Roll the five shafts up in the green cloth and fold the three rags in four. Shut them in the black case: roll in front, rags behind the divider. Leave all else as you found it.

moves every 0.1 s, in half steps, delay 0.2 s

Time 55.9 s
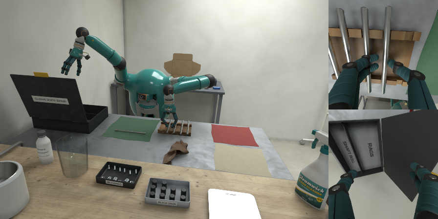C520 R362563563470593480484474405120t500431645i512568647m488568646e423555613 L511645567507600499402507517016t500517645i512485647m488484647e574577599

Lt500497499i500501499m500501499
L500500500t500495498i500502499m500502499
Li500502499
Lt500495498i500503499m500503499
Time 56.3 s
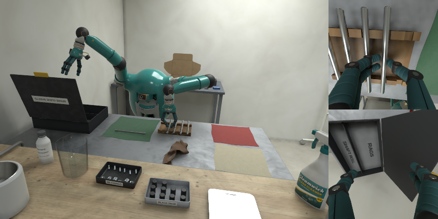C520 R362563563470593480484474405120t500431645i512568647m488568646e423555613 L510645567507600499402507517011t500515645i512487646m488487646e574577599

hold
hold
Li500502500
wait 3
L500490500
L500480500t500495499
L500476500e499484506
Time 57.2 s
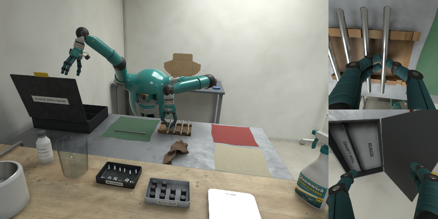C520 R362563563470593480484474405120t500431645i512568647m488568646e423555613 L510645567507600499402507517009t500515645i512489646m488489645e574577599

L497476500t500497499m500501500
L494480499i500502499m500502500
L492484499500498500500t500502502i500499501m500499502
L486488501500492500500t500501501i500499501m500498501
